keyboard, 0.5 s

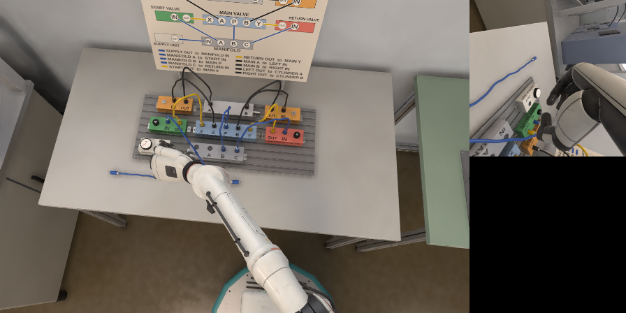R -200 1068 371, -2 74 67, -100 4 -8, 8, tips 24 46 155, 25 88 157, 9 62 105, -14 57 94, -30 56 85. Base. Camera 1230, 0 95 32, 100 0 0

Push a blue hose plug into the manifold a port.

> d77 f54 s83 k22 q17 l5
